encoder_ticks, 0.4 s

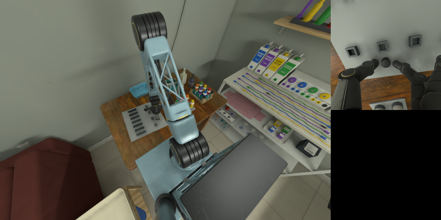R joints 9 46 -1 130 9 4 1, 513 -84 31, 0 0 -100, 94 -35 0, 36, tips 0 -31 176, 30 125 157, 0 28 178, -30 124 157. Torso joints 568. Camera -1 163 948, 47 -32 -82, -56 -83 0
2152,2569,2033,3532,2151,2094,2062,36,0,-31,176,30,125,157,0,28,178,-30,124,157,568

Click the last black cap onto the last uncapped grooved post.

2152,2569,2034,3532,2151,2093,2062,27,0,-26,176,30,125,157,0,23,178,-30,124,157,568
